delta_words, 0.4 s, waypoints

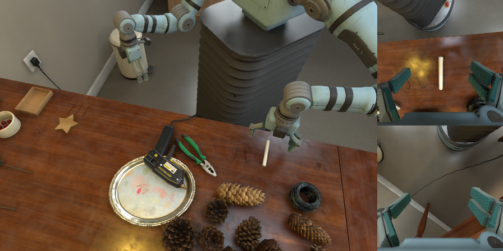R -223 714 733, 0 100 0, 52 0 -86, 120. L 272 682 374, 0 100 0, 95 0 -32, 120. Camera 723, 0 84 54, 100 0 0

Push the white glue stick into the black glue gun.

R down 1 open 1 L down 8 away 2 tipaway 0 close 66
